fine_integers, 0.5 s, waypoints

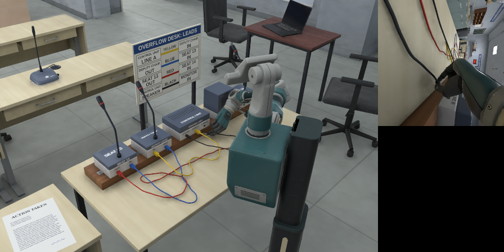R 383 -543 32, 64 20 -74, -31 95 -1, 2, tips 16 34 124, 16 57 126, 7 45 62, -10 43 56, -22 42 51. Base. Camera -131 993 1128, 32 -77 -55, -92 -39 0
38329,-54286,3230,-3823,23773,1286,243,1583,3365,12426,1578,5746,12583,678,4469,6247,-1005,4337,5563,-2186,4187,5106,0,0,0

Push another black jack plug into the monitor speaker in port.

35387,-54387,10014,-3168,23825,1030,0,1690,4571,12073,1778,4549,12134,674,4449,6272,-1045,4297,5555,-2147,4184,5109,1,-9,-4
